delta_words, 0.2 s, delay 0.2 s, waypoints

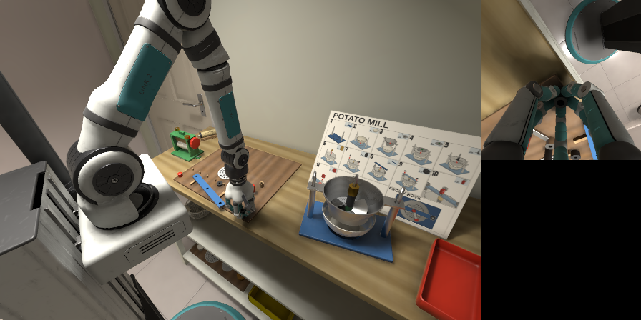R -52 614 563, 0 100 0, -80 0 60, 16, tips 0 -16 146, 15 -6 145, 9 12 146, -10 13 146, -15 -5 145. Base. Camera 1650, -5 56 83, 100 10 0

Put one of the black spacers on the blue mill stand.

R up 1 close 14t500508495i491505495m493490494r507489493l511503494 B500500500
